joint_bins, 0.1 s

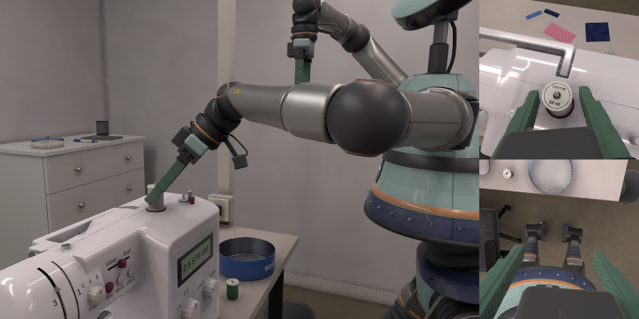R joints 139 12 -99 85 -43 97 -109, 347 -15 492, 0 0 -100, 0 -100 0, 80. L joints 97 71 -93 111 58 -73 63, 532 387 305, 60 22 -77, 33 -94 -1, 46. Torso joints 365. Camera 146 942 488, 36 -92 -17, -93 -37 1

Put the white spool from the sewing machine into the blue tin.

128 128 128 128 128 128 128 255 127 128 128 127 127 129 128 146 128
